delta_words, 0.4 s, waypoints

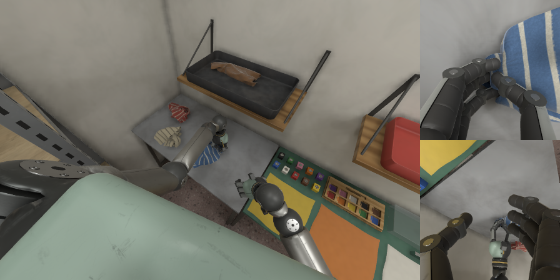R 172 664 239, -1 87 49, -92 18 -34, 49, tips 0 -35 145, 23 34 147, 0 33 146, -23 33 146. L 64 795 508, 8 100 1, -99 8 -14, 0, tips 0 11 144, 23 4 142, 0 -6 148, -23 8 143. Base. Head 23 54. Camera 814, 0 81 58, 100 0 0

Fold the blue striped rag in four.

R away 1 open 1t500500500i500500500m500500500 L left 2 up 5 near 3 tipaway 1t500481490i500501499m500514494r500502499 B500500500 E499500
